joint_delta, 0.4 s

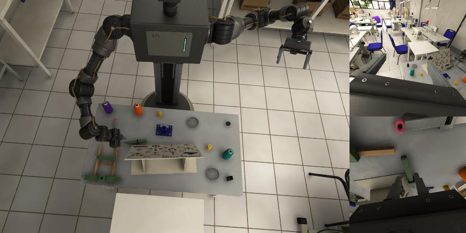R joints 38 36 -49 69 -74 -10 4, 480 -267 60, -6 45 -89, -99 -13 0, 34. L joints 119 138 -69 118 -66 42 -116, 223 594 578, 92 -33 -24, -37 -91 -19, 110. Torso joints 843. Base. Camera 871 -4 1388, -40 4 -92, -1 100 5

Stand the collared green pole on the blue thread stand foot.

R498494495486509499488500 B500500500
